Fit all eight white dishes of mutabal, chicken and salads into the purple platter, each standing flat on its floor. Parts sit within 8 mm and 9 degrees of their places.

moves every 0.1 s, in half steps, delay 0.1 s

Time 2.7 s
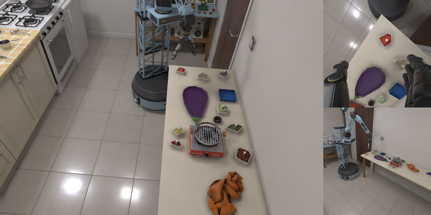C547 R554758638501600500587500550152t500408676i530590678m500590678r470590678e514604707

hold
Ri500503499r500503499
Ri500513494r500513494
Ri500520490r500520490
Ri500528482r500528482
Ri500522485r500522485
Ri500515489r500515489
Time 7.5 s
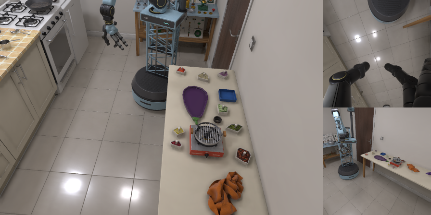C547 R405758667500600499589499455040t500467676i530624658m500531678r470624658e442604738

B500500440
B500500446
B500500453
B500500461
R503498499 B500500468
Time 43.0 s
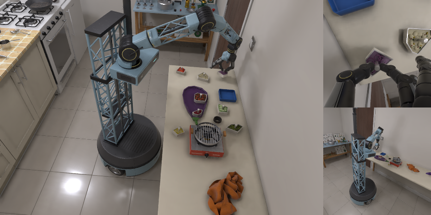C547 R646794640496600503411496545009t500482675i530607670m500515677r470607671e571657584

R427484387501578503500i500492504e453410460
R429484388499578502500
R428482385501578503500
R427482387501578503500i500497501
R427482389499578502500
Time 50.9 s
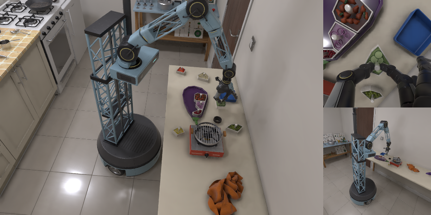C547 R620791548505600503590494543009t500483675i530609669m500515677r470609669e553629559

R383460557500494500500i500492505r500492505
R378474559i500492504r500492504
R378486559501496503500
R376496563501494503500
R379502562501492503500i500496502r500496501
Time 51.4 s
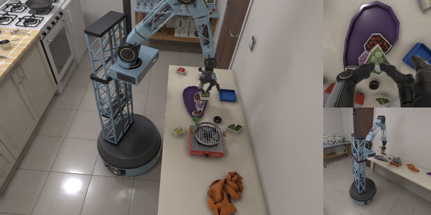C547 R587784564506600503588494547009t500483675i530598675m500515678r470598675e535610567

R392518553
R413532543501496503500
R444538530
R470534514
R489520504
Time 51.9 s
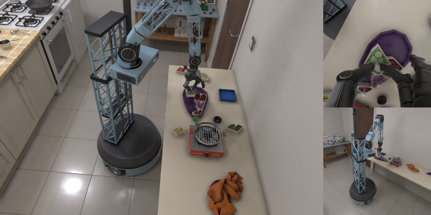C547 R568791574505600503586494550009t500483675i530594677m500515678r470594676e535610571

hold
hold
hold
hold
R501504498498498499500
R501510498496496498500
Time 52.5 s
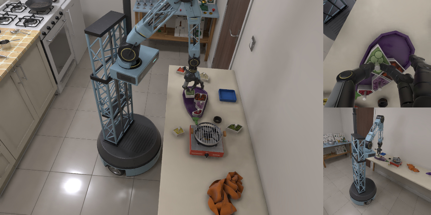C547 R568793574505600503586494550009t500483675i530594677m500515678r470594676e536611570

R501520498
R500528500
R498532499
R500532500501500498500
R500526500
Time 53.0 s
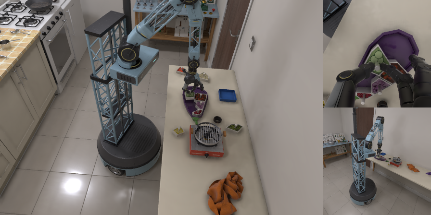C547 R568799574505600502585495552009t500483675i530594677m500515678r470594676e543617571

R500518500
R500508500
hold
hold
Rt500512495m500480491
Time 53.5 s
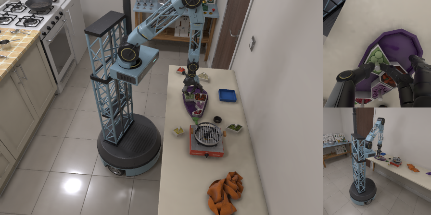C547 R568802574506600502585494552009t500483675i530594677m500515678r470594676e545619571

R500498500t500504499m500493498
R500494500t500499500m500501500
R500490500
R500482500t500499499
R498474504m500500499
R495466522t500497500i500502499m500503500r500502499
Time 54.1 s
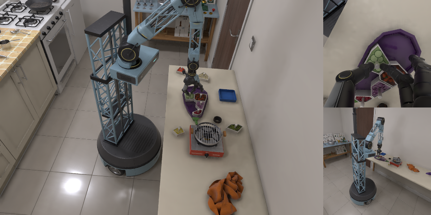C547 R568800574506600502585494552013t500481675i530594677m500517678r470594676e544617571

R493464548t500494500i500511494m500507500r500511495
R491474580i500517491r500516491
R486488603i500517490r500521488
R484498620499500502500t500497500i500516489r500519487e486500594
R485500627i500514490r500514490e485504591
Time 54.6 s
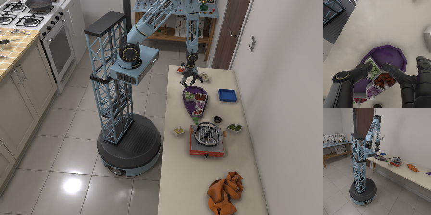C547 R566794592506600502585494552025t500475675i530611668m500524678r470613666e536612584

R486500630i500511491r500508493e481506589
R484500629i500507494r500505496e476506591
R485500627e472508591
R484500629502502501500e468510589
R483500630
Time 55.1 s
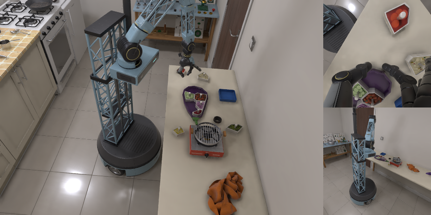C547 R562794624505600502586495551027t500474675i530624657m500524678r470625657e531613607

R484502629
R484506620
R487510605
R491512574
R494514542
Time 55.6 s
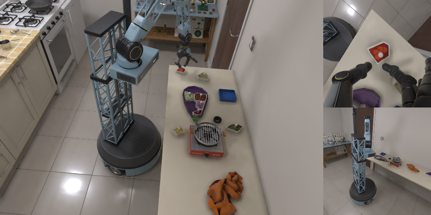C547 R559795654505600502586495551027t500474675i530624657m500524678r470625657e522617629

R498510517
hold
hold
hold
hold
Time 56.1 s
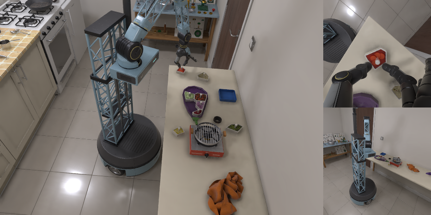C547 R558797658505600502586495551027t500474675i530624657m500524678r470625657e522619633

R502514501
R501528503502500501500
R501534503
R502524501
R500512500
